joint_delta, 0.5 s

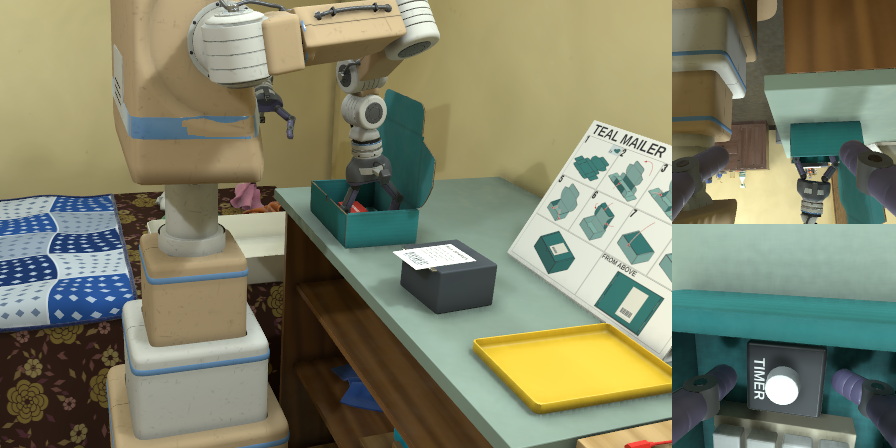R joints 101 -8 -120 96 -60 -2 14, 358 -41 848, 16 0 -99, -99 1 -16, 60, tips 0 -38 146, 0 38 147. L joints 100 75 -130 69 -71 68 -102, 280 441 922, -1 -82 -57, 100 -2 0, 70, tips 0 44 146, 0 -43 147. Torso joints 504. Base. Camera -201 -1287 1336, 34 88 -34, 94 -34 5

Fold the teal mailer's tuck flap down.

R541514533528476530512502t500499500i500500500 L500500500500500500500499t500499500i500500500 B500500500
